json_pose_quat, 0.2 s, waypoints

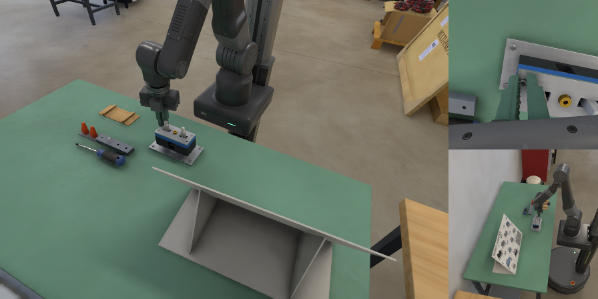R 378 -106 91, 0 0 -100, -33 94 0, 8. Base. Camera 852 330 612, -64 -28 -71, -46 88 7
{"arm": {"position": [0.378, -0.106, 0.091], "rotation": [0.000, 0.167, -0.986, 0.001], "gripper": 0.008}, "base": [0.000, 0.000, 0.000]}

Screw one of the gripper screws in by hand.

{"arm": {"rotation": [0.001, 0.115, -0.993, 0.001], "gripper": 0.013}, "base": [0.000, -0.001, 0.001]}
